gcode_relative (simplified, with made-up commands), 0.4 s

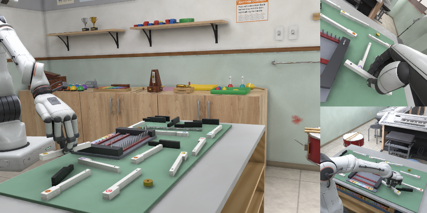R 472 -247 76, 1 0 -100, 86 -51 1, 7, tips 22 52 176, 33 81 178, 9 81 178, -14 60 80, -31 60 72. Base. Camera 999 -1211 387, -19 97 -17, 98 18 -4

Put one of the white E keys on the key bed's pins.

G91 G1 X20.0 Y32.5 Z6.9 A0.4 B0.1 C-8.7 S0.0
